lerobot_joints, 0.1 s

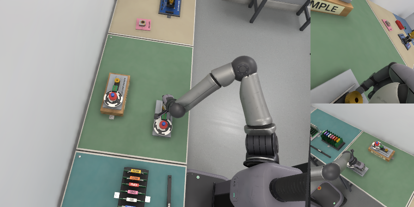R joints 143 51 9 120 67 66 -49, 432 -339 891, 0 1 -100, 35 -93 -1, 12, tips 11 20 105, 13 53 105, 5 36 62, -8 34 55. Torso joints 765. Base. Camera 475 132 1894, 1 -43 -90, -98 -20 9
{"j1.pos": 142.7, "j2.pos": 50.6, "j3.pos": 8.8, "j4.pos": 119.7, "j5.pos": 67.0, "j6.pos": 65.7, "j7.pos": -48.5, "grip.pos": 15, "thumb_x.pos": 11.0, "thumb_y.pos": 20.3, "thumb_z.pos": 104.5, "index_x.pos": 12.7, "index_y.pos": 53.5, "index_z.pos": 105.0, "middle_x.pos": 5.4, "middle_y.pos": 36.4, "middle_z.pos": 61.6, "ring_x.pos": -8.3, "ring_y.pos": 33.7, "ring_z.pos": 55.0, "t1.pos": 764.9, "forward.pos": 0.0, "left.pos": 0.0, "turn_left.pos": 0.0}

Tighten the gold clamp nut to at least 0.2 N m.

{"j1.pos": 131.0, "j2.pos": 43.9, "j3.pos": 19.5, "j4.pos": 105.7, "j5.pos": 91.1, "j6.pos": 79.3, "j7.pos": -28.9, "grip.pos": 0, "thumb_x.pos": 15.2, "thumb_y.pos": 42.3, "thumb_z.pos": 97.8, "index_x.pos": 15.8, "index_y.pos": 36.9, "index_z.pos": 98.4, "middle_x.pos": 5.4, "middle_y.pos": 36.3, "middle_z.pos": 59.0, "ring_x.pos": -8.3, "ring_y.pos": 33.7, "ring_z.pos": 52.0, "t1.pos": 764.9, "forward.pos": 0.0, "left.pos": 0.1, "turn_left.pos": 0.0}
